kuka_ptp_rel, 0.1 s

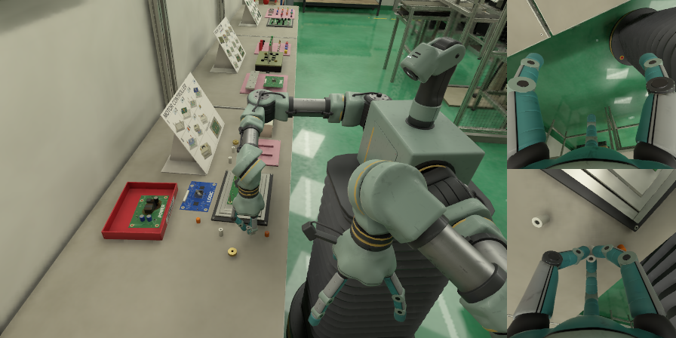R joints 90 13 -100 98 -120 95 67, 460 2 51, 0 0 -100, -98 18 0, 8, tips 0 -12 146, 10 4 146, -11 6 146. L joints 148 77 -112 122 -119 147 -101, 299 397 311, 0 0 -100, 0 -100 0, 142, tips 0 82 147, 71 -41 147, -71 -41 147. Torso joints 358. Base. Camera 492 703 823, -5 -79 -61, -100 5 1

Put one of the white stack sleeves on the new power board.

R: PTP_REL {A1 2.15, A2 1.40, A3 0.83, A4 1.23, A5 1.52, A6 1.40, A7 -1.00}
R: GRIP(0.0)
L: PTP_REL {A1 -0.02, A2 -0.03, A3 0.03, A4 0.01, A5 0.04, A6 -0.03, A7 0.05}
